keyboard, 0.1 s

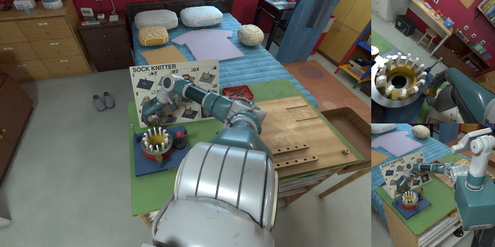R -145 646 538, 0 100 0, -97 0 -23, 18, tips 14 31 125, 24 63 125, 6 65 126, -10 40 60, -21 40 54. Base. Head -70 50. Camera 741, 0 77 64, 100 0 0

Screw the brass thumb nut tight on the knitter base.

> e10 x15 ring 0 1 -1
